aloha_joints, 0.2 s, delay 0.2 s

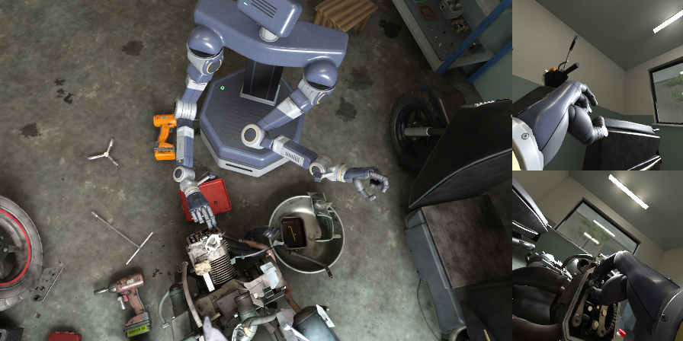R joints 36 23 -57 69 -33 31 52, 615 -34 356, 70 58 -43, 32 29 90, 15, tips 14 32 124, 24 62 126, 6 62 125, -10 40 66, -22 39 59. L joints -40 52 83 113 -35 15 14, 453 483 677, 66 75 4, 41 -31 -86, 12, tips 18 -28 106, 17 -66 108, 6 -43 74, -10 -40 66, -22 -39 60. Torso joints 22. Base. Camera 881 62 1641, -38 1 -92, -24 97 11
[-0.706, 0.904, 1.446, 1.976, -0.611, 0.256, 0.249, 0.13, 0.018, -0.028, 0.106, 0.017, -0.066, 0.108, 0.006, -0.043, 0.074, -0.010, -0.040, 0.066, -0.022, -0.039, 0.060, 0.633, 0.407, -1.001, 1.209, -0.568, 0.533, 0.903, 0.16, 0.014, 0.032, 0.124, 0.024, 0.062, 0.126, 0.006, 0.062, 0.125, -0.010, 0.040, 0.066, -0.022, 0.039, 0.059, 0.022, 0.000, 0.000, 0.000]

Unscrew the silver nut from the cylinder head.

[-0.706, 0.904, 1.446, 1.975, -0.611, 0.256, 0.249, 0.13, 0.018, -0.027, 0.106, 0.017, -0.067, 0.108, 0.006, -0.044, 0.073, -0.010, -0.040, 0.066, -0.022, -0.039, 0.060, 0.281, 0.192, -0.600, 1.371, -0.146, 0.158, 0.780, 0.09, 0.015, 0.035, 0.124, 0.024, 0.057, 0.126, 0.006, 0.058, 0.125, -0.010, 0.040, 0.066, -0.021, 0.039, 0.059, 0.022, 0.000, 0.000, 0.000]
